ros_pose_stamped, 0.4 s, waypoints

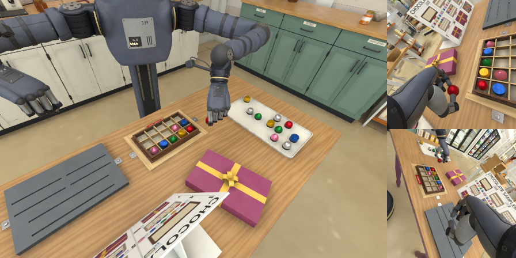R 500 -300 179, 0 0 -100, 50 87 0, 0, tips 17 35 107, 18 58 108, 7 43 74, -10 40 66, -21 39 60. L 540 166 64, 0 0 -100, -92 39 0, 12, tips 17 -27 107, 18 -65 108, 7 -44 66, -10 -41 59, -21 -41 53. Base. Camera 966 -67 515, -64 26 -72, 33 94 4
right_pose: {position: {x: 0.5003, y: -0.2997, z: 0.1791}, orientation: {x: -0.258, y: -0.966, z: 0.000, w: 0.000}}
right_gripper: {position: 0.0004}
right_thumb: {thumb_x: 0.0172, thumb_y: 0.0352, thumb_z: 0.1067}
right_index: {index_x: 0.0183, index_y: 0.0581, index_z: 0.1081}
right_middle: {middle_x: 0.0065, middle_y: 0.0431, middle_z: 0.0739}
right_ring: {ring_x: -0.0101, ring_y: 0.0401, ring_z: 0.0658}
right_little: {little_x: -0.0211, little_y: 0.0388, little_z: 0.0596}
left_pose: {position: {x: 0.5405, y: 0.1659, z: 0.0638}, orientation: {x: -0.554, y: 0.833, z: 0.000, w: 0.001}}
left_gripper: {position: 0.0120}
left_thumb: {thumb_x: 0.0170, thumb_y: -0.0273, thumb_z: 0.1069}
left_index: {index_x: 0.0179, index_y: -0.0648, index_z: 0.1083}
left_middle: {middle_x: 0.0067, middle_y: -0.0437, middle_z: 0.0664}
left_ring: {ring_x: -0.0095, ring_y: -0.0410, ring_z: 0.0592}
left_little: {little_x: -0.0212, little_y: -0.0409, little_z: 0.0534}
base: {forward: 0.0000, left: 0.0000, turn_left: 0.000}

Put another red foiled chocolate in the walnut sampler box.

right_pose: {position: {x: 0.5004, y: -0.2996, z: 0.1792}, orientation: {x: -0.258, y: -0.966, z: -0.001, w: 0.000}}
right_gripper: {position: 0.0002}
right_index: {index_x: 0.0182, index_y: 0.0580, index_z: 0.1081}
right_middle: {middle_x: 0.0065, middle_y: 0.0439, middle_z: 0.0738}
right_ring: {ring_x: -0.0102, ring_y: 0.0404, ring_z: 0.0653}
right_little: {little_x: -0.0216, little_y: 0.0395, little_z: 0.0589}
left_pose: {position: {x: 0.5095, y: 0.0435, z: 0.0573}, orientation: {x: -0.553, y: 0.833, z: 0.001, w: -0.001}}
left_gripper: {position: 0.0000}
left_thumb: {thumb_x: 0.0172, thumb_y: -0.0296, thumb_z: 0.1054}
left_index: {index_x: 0.0185, index_y: -0.0608, index_z: 0.1069}
left_middle: {middle_x: 0.0067, middle_y: -0.0437, middle_z: 0.0663}
left_ring: {ring_x: -0.0096, ring_y: -0.0412, ring_z: 0.0591}
left_little: {little_x: -0.0209, little_y: -0.0409, little_z: 0.0533}
base: {forward: -0.0002, left: 0.0000, turn_left: 0.000}
